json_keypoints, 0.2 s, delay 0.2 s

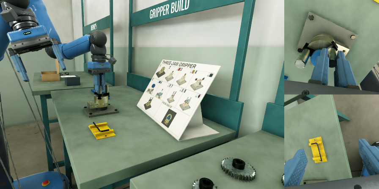R 392 -367 239, 38 -18 -91, -88 -36 -30, 94. L 499 -69 131, 0 1 -100, -76 -65 0, 16. Base. Camera 640 -897 305, 8 97 -24, 100 -7 3
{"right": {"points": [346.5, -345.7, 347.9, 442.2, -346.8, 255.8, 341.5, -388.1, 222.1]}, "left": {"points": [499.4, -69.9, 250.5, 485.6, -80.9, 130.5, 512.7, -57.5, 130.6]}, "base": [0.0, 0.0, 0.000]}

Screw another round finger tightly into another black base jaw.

{"right": {"points": [346.5, -345.6, 348.3, 442.3, -346.7, 256.2, 341.5, -388.0, 222.5]}, "left": {"points": [499.0, -67.8, 249.2, 489.6, -71.2, 129.2, 508.6, -65.1, 129.2]}, "base": [0.0, 0.1, 0.000]}
